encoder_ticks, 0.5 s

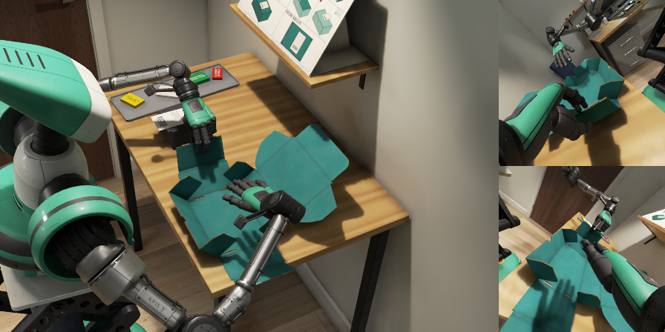R joints 44 45 -28 105 98 -83 -52, 458 -127 125, 0 21 -98, -1 98 21, 29, tips 56 104 74, 27 143 97, 4 153 102, -17 145 97, -40 122 85. L joints 44 58 -32 100 112 -78 -64, 462 196 115, 0 -26 -97, -1 97 -26, 26, tips 15 -26 124, 24 -67 126, 5 -67 125, -10 -41 62, -21 -40 56. Torso joints 225. Base. Camera -45 -1075 1255, 35 66 -66, 89 -45 2
2554,2556,1730,3238,3159,1104,1461,29,56,104,74,27,143,97,4,153,102,-17,145,97,-40,122,85,2553,2705,1689,3182,3321,1157,1319,26,15,-26,124,24,-67,126,5,-67,125,-10,-41,62,-21,-40,56,225,0,0,2048

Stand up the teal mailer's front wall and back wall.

2554,2556,1730,3238,3159,1104,1461,29,56,104,74,27,143,96,4,153,102,-17,145,97,-40,122,85,2592,2717,1713,3183,3346,1113,1353,26,15,-27,124,25,-68,125,6,-67,125,-10,-40,66,-21,-40,59,225,0,0,2048
